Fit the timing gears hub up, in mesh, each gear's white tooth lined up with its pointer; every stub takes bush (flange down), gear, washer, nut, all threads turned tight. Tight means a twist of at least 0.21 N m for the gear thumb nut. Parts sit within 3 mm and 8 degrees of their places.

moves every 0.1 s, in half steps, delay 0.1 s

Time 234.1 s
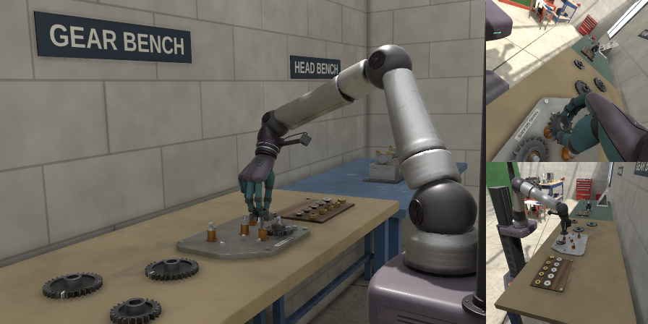C508 R509573554500600500446501416027t516525624i524567626m506568625r490543556l478542551e581488525

R500518504496496497500
R500530502
R502540500
R504546500
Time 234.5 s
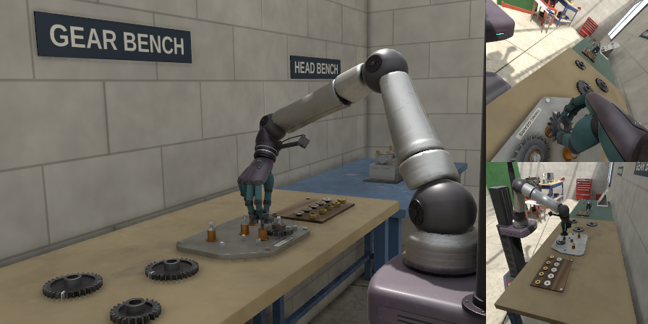C508 R508575555502600498448499415027t516525624i524567626m506568625r490543556l478542551e579490527

R504544498
R502538498
R502530498
R500522500
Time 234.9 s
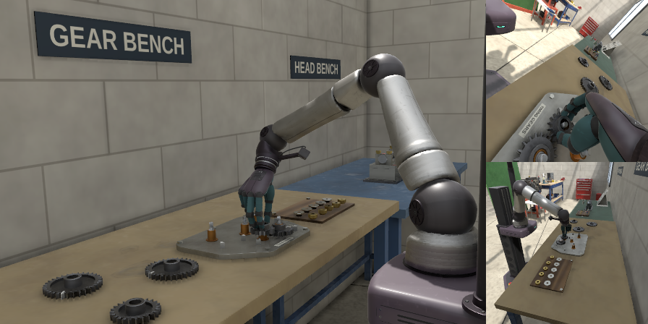C508 R509583555502600498448499415027t516525624i524567626m506568625r490543556l478542551e578493530

R502514500
hold
hold
R502502498i497482494m499485494
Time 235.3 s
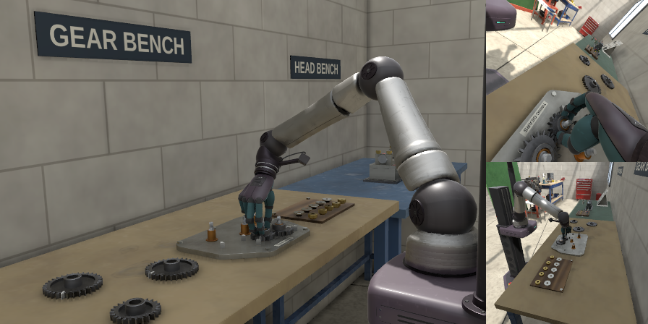C508 R509586555502600498448500415027t516525624i524567626m506568625r490543556l478542551e578494531

hold
hold
R500498498t501517495i499491497m501492497
R500494498t501500500i501500500m501500500
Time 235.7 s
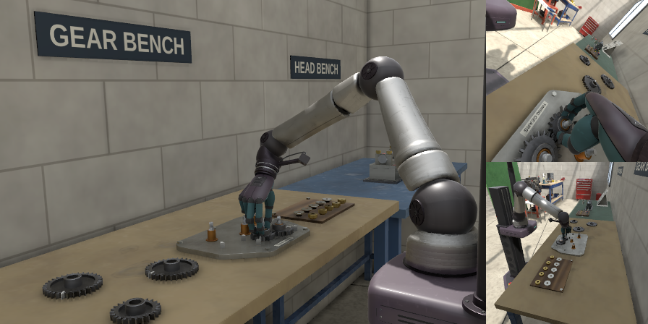C508 R509586555502600498448500415027t515525624i523567626m505568625r490543556l478542551e578494531

R500478498t500498500i500502500m500502500
R502460498t500497500i500504500m500504500
R497442492500498500500t500491500i500510500m500510500r500499502l500499501
R489438479t500488500i500513500m500512500r500497503l501498504
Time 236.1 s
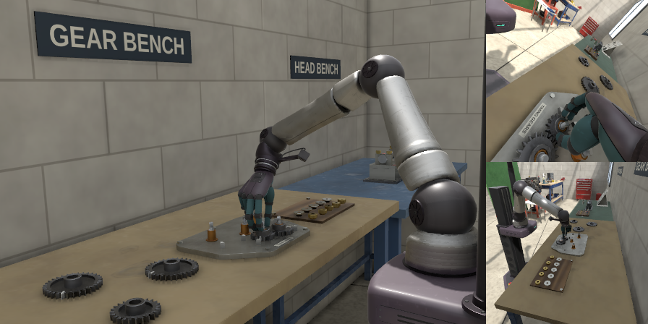C508 R509582555502600498448500415034t516522624i523571626m506571625r490543556l478542551e578493530

R470452451500494500500i500509500r500498506l500499503
R450470421500490500500t499496500r500499504l501498505
R435488397500486500500r500500503l500500503
R428498386500484502500r500500502l500500503
